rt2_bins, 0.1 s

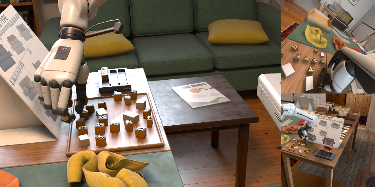R 706 133 35, 0 0 -100, 27 96 0, 10, tips 24 44 155, 25 89 156, 9 62 105, -14 57 94, -31 55 85. Camera 503 997 474, 4 -91 -40, -100 -2 -5

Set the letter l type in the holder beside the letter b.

0 124 129 126 128 128 128 236 128 128 128 128 128 128 128 128 128 128 128 128 128 128 128
